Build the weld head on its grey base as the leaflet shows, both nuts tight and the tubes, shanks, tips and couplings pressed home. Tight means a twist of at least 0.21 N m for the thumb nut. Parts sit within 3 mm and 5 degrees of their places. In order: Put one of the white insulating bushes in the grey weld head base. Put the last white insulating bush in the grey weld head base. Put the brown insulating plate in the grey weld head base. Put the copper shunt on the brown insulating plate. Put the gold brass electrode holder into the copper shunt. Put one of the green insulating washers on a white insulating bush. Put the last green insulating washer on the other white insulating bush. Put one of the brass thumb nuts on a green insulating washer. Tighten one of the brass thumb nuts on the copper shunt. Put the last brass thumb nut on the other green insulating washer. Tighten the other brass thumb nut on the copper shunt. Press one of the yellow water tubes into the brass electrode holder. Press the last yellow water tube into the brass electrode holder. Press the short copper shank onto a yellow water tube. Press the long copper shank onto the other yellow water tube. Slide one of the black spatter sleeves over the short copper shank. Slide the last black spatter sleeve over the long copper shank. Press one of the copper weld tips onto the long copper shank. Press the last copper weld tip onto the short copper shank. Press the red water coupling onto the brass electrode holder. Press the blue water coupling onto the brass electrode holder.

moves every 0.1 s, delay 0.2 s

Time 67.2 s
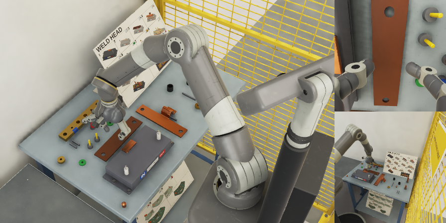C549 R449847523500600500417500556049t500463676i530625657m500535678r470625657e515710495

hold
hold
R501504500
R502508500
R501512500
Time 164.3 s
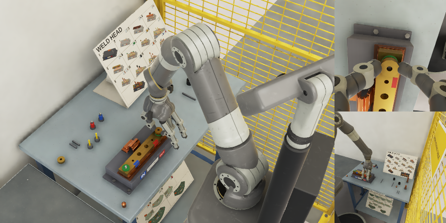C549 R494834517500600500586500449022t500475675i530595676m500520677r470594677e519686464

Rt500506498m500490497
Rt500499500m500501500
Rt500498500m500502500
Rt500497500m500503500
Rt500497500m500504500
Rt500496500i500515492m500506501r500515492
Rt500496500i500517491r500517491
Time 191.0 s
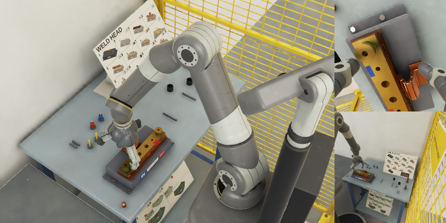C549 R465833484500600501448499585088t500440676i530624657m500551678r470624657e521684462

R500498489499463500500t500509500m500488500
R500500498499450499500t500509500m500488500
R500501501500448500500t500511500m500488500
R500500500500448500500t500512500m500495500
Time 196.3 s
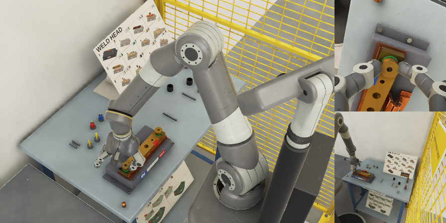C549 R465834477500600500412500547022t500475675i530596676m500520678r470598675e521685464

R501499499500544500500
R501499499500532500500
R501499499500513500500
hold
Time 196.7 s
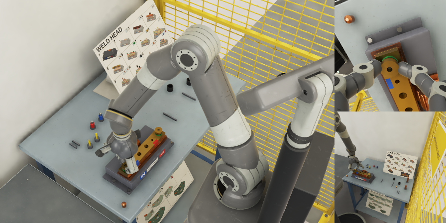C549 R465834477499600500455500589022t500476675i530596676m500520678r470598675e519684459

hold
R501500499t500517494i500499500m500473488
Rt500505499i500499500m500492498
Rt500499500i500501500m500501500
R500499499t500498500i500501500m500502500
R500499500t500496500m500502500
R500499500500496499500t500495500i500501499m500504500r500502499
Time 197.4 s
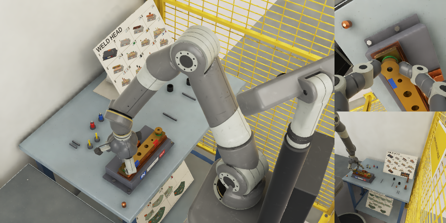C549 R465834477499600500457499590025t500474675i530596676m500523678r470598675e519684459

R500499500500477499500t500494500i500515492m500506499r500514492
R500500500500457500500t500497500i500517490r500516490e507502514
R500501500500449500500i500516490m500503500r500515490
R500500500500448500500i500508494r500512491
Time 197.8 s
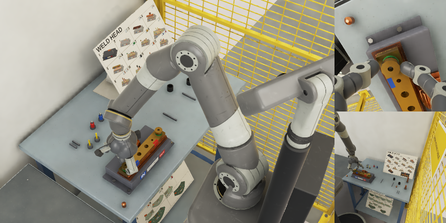C549 R465834477500600500436500576035t500469675i530604672m500527678r470605672e521684462

R500500499499448500500i500508494r500512491
R500500500499448500500i500509493
R500500501500448500500i500513489r500506495
R500500500500448500500
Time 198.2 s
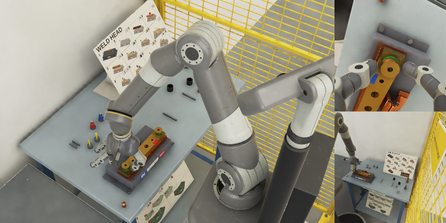C549 R465834477500600500400500505038t500469675i530613666m500530678r470621660e524686468

R500500499500448500500
R500500500500448500500i500505496e508506517
R501500500500448500500i500505496
R500500500500452500500
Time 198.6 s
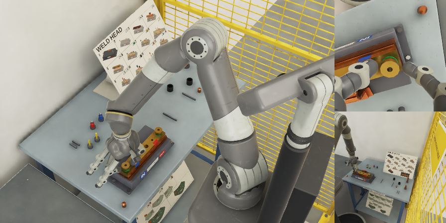C549 R465834477500600500428500430038t500469675i530621660m500529678r470624657e527688475

R500500499500471500500i500501499
R500500500i500501499
hold
hold
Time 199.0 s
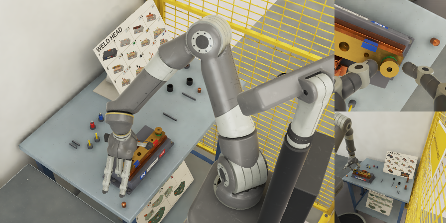C549 R465834477500600500477500403038t500469675i530623658m500529678r470624657e529689479

Rt500503500m500496500
Rt500504500m500495500
Rm500495500
Rt500504500m500495500
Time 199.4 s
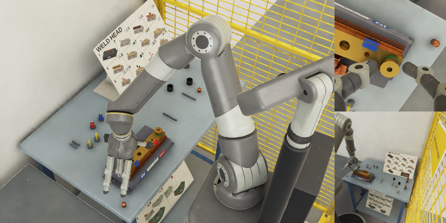C549 R465834477500600500477500403035t500470675i530623658m500528678r470624657e529689478

Rt500504500m500495500
Rm500495500
Rt500499500m500495500
Rt500508498i500499500m500487495r500499501
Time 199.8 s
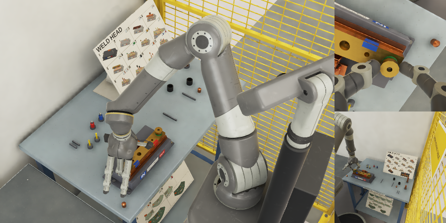C549 R465834477500600500477500403026t500474676i530623658m500522678r470624657e529689478

Rt500517494i500496503m500473488r500495504
Rt500526489i500493506m500463480r500492507
R500500500500503500500i500493505r500492506
R500500500500519500500i500495504m500463481r500492506
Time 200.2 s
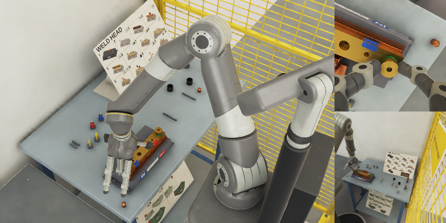C549 R465834477500600500477500403022t500475675i530616664m500520678r470621661e529689478

R500499500500536500500t500524490i500495504r500492506
R500499500500544500500i500493504r500492505
R500500500500546500500i500496502r500492505
R500499500500545500500i500497502r500492505e494496488
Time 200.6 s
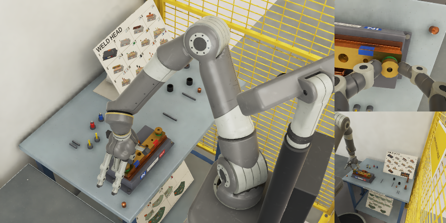C549 R465834477500600500435500424021t500476675i530610669m500520677r470611668e527688474

R500499500500545500500i500494503r500492505
R500500500500545500500i500493504r500492504
R501499500500545499500i500496502r500495503
R501499500500545499500i500496502r500497501
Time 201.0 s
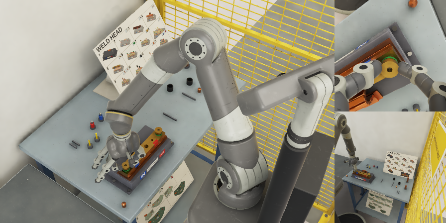C549 R465834477500600499401499484021t500476675i530603673m500520677r470601674e524686469

R501500500501546500500i500496502r500497501
R501499500501546500500
R501499500500546500500i500497501r500497501e496498491
R501500500500546500500
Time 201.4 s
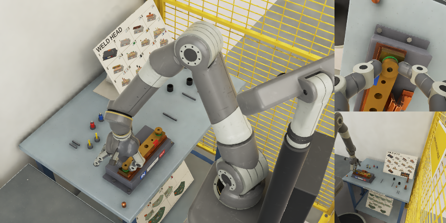C549 R465834477500600500414500551022t500476675i530599675m500521678r470597675e521684463

R501500500500543500500i500498501r500498501
R501500500500527499500i500498501
hold
hold
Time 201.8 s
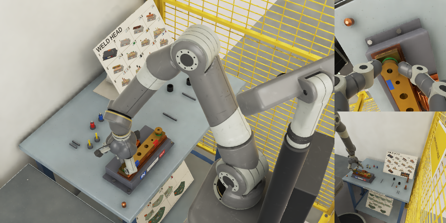C549 R464834476500600500454499589021t500477675i530596676m500520678r470595676e519684459

Rt500518493m500471487
Rt500506498m500490497
Rt500499500i500501500m500501500
Rt500498500m500502500
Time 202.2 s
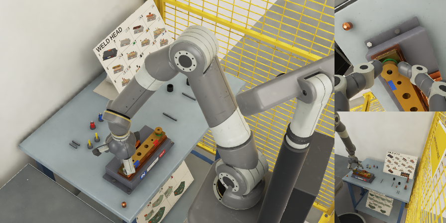C549 R464834477500600500455499590022t500476675i530595676m500521678r470594676e519684459

R504499501t500497500m500502500
R502499501500496500500t500496500m500502500
R501500500500477500500t500494500i500513492m500505499r500515492
R500500500500457500500t500494500i500520487m500506499r500517491
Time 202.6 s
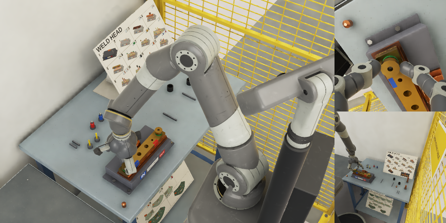C549 R465834477500600500454500589029t500473675i530596676m500525679r470594677e519684459

R500500500500449500500t500498501i500520487m500504500r500521487
R500500500500448500500i500516489r500516489
R500501500500448500500i500510492r500514490
R500500500500448500500i500507494m500499500r500509493e508505517
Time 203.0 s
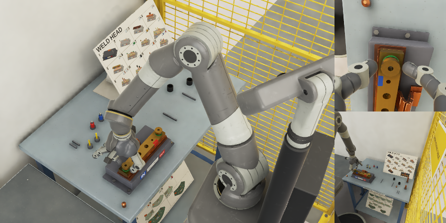C549 R465834477500600500406500535039t500468676i530617663m500530678r470615665e522685464

R500500500500449499500r500505496
R500500500500448499500i500503498r500502498
R499500499499448500500r500501499
R500500500500452500500
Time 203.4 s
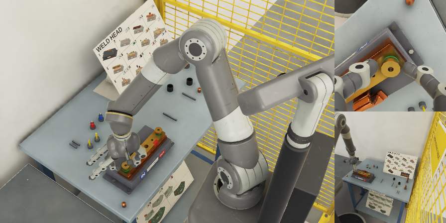C549 R465834477500600500411500455037t500469676i530624657m500529678r470624658e525687471

R501500501500471500500
R500500500
hold
hold
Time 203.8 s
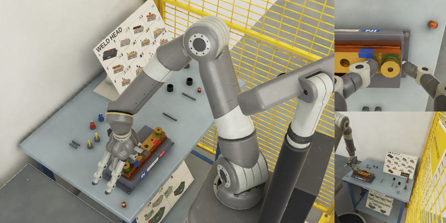C549 R465834477500600500440500420037t500469676i530625657m500529678r470624657e527688475

R500500500500500500500t500505500m500495500
Rt500506500
Rm500495500
Rt500506500m500495500
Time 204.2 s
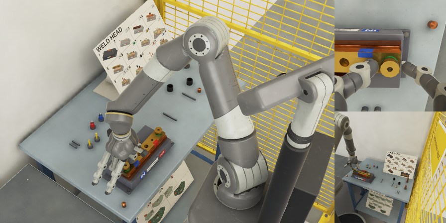C549 R465834477500600500440500420031t500472676i530625657m500526678r470624657e527688475

Rt500501500m500495500
Rm500495500
Rt500506498m500492497
Rt500516494i500496503m500479491r500495505
Rt500526489i500493506m500467483r500493506
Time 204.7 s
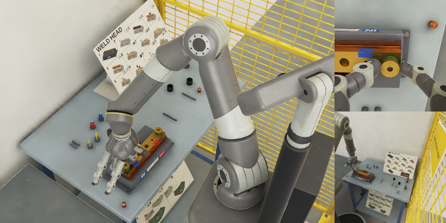C549 R465834477500600500440500420025t500474676i530625657m500522679r470624657e527688475

Rt500527488i500492506m500464481r500493506
R500499500500503500500i500492506m500464482r500492506
R500499499500519500500i500492506r500492506
R500499499500536500500i500492505r500492506
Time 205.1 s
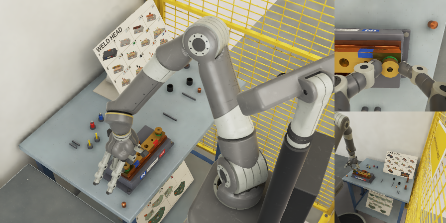C549 R465834477500600500439500421021t500476675i530616664m500521677r470617664e527688475

R500499499500543500500i500492505r500492505
R500499500500542500500i500492505m500463481r500492505
R498499504501532500500i500492505
R498499505501521500500t500524490i500492505r500493504e499499496
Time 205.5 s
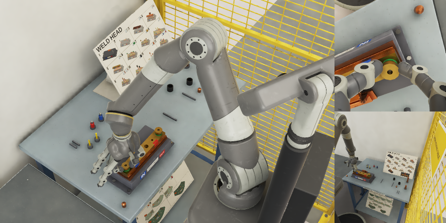C549 R465834475500600499405500468020t500478675i530607670m500521678r470607671e524686470

R498499505501517501500i500492504
R499499504500516500500
R499500503500515500500
R499500503500517500500t500525489i500497501m500463481r500498501
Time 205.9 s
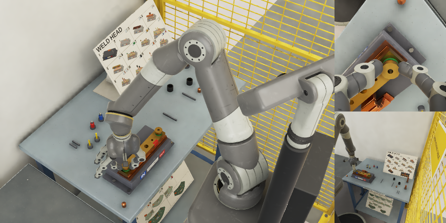C549 R465834476500600500400500495021t500477675i530598675m500521678r470601674e524686468

R500500503501528500500
R500500503501538500500
R501499505500532500500
R502499507500521500500
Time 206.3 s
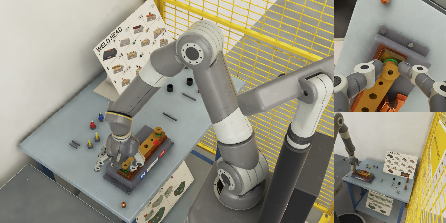C549 R464834475500600500406500534019t500479675i530595676m500520677r470599675e522685465

R503499508501517500500
R504499508501517500500r500498500
R501500501500497500500
hold
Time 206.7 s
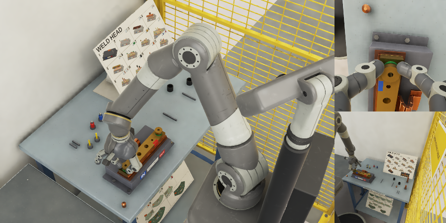C549 R463834475499600500419500558017t500479675i530595676m500519677r470598675e521685462

Rm500468483r500498501
hold
hold
R501500501500500500500
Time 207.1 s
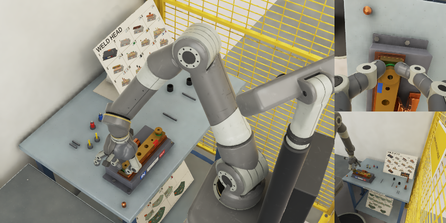C549 R463834474499600499414500551012t500481674i530595676m500516676r470596676e520685463

hold
Rt500520491m500469484
Rt500518492
Rt500515494m500475488
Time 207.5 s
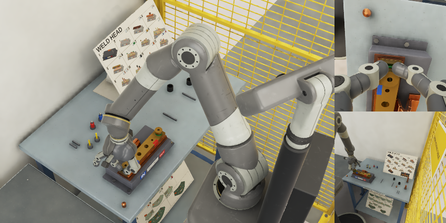C549 R463834473499600499414499551004t500485673i530595676m500513675r470595676e520685463

Rt500506498m500489496
Rt500499500m500501500
Rt500498500m500502500
R503500504t500497499m500502499
Rt500496499m500503499
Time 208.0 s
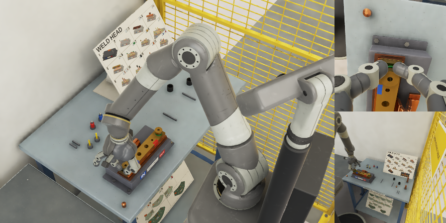C549 R463834473499600499414499551009t500484674i530595676m500515676r470595676e520685462

Rt500489501i500512494m500510501r500512494
Rt500486502i500520489m500513502r500519489
Rt500485503i500520488m500513503r500520488
Rt500492502i500517488m500507502r500516489
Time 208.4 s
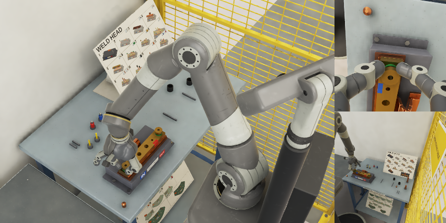C549 R463834474499600499414500551025t500475674i530604672m500524676r470604672e520685463

R500500500t500498501i500512491m500501501r500513490
R503499506i500509493
R507498513501499499500r500506495
R506499511501490499500
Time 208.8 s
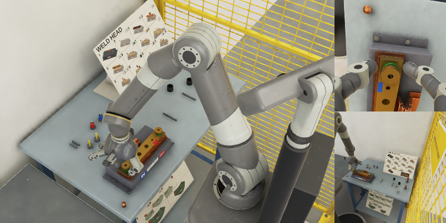C549 R464834475499600500414500551039t500468676i530623659m500530678r470622659e521685463

R503500504500478500500i500501499
R501500500500473500500
R500500500500472499500
R500500500500471499500
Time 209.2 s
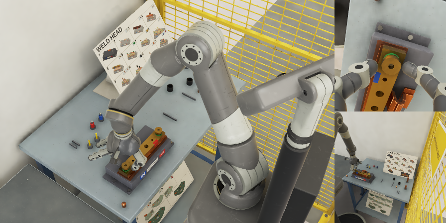C549 R466834478500600500403500525037t500469676i530624657m500529678r470625657e523685465

R500500500500471500500
R500500500500472500500
R500500500500473500500
R500500500500482500500
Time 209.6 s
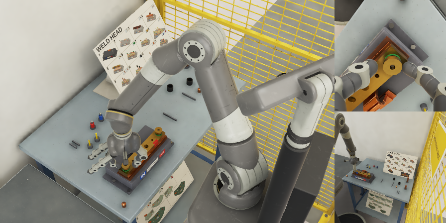C549 R466834478500600500402500480037t500469676i530625657m500529678r470625657e524686468

hold
hold
R500500500500500500500
hold
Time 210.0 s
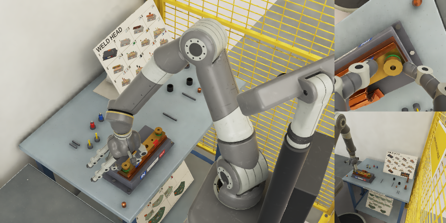C549 R466834478500600500407500464037t500469676i530625657m500529678r470625657e525686470

hold
R499500498500494500500
R497500496499486500500
R498500497499488500500
hold
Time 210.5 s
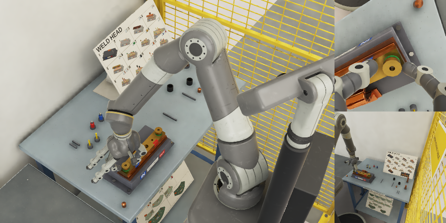C549 R465834477500600500411500455037t500469676i530625657m500529678r470625657e525686470

hold
Rt500502500m500497500
Rt500505500m500495500
Rm500495500
Rt500505500m500495500
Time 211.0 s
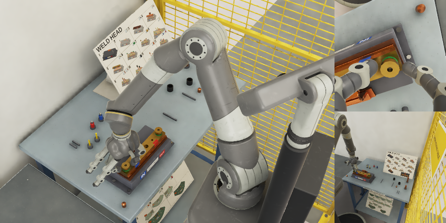C549 R465834477500600500413500451035t500469676i530625657m500528678r470625657e525687471

Rt500505500m500495500
Rt500502500m500497499
Rt500511496i500496503m500482493r500495504
Rt500520492i500493506m500469486r500493506
Rt500525489i500493506m500463481r500493506
